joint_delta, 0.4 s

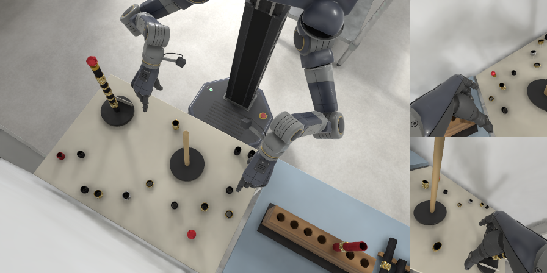R joints 57 53 -69 125 39 -98 45, 439 -188 222, 0 7 -100, 100 -2 0, 60, tips 15 -5 124, 15 96 127, 6 44 75, -10 40 66, -21 39 60. L joints 46 56 -52 103 41 -95 31, 536 227 250, 0 -11 -99, -100 -5 0, 60, tips 15 5 124, 15 -96 127, 6 -44 75, -10 -40 66, -21 -39 60. Torso joints 555. Base. Camera 819 193 1202, -33 -14 -93, -49 87 4

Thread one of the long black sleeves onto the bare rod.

R383433466535410506681482t500512500i500483499m500499500r500500500l501500500 L477441537433498603555482t500488500i500517499m500501500r500500500l500500500 T499 B500500500
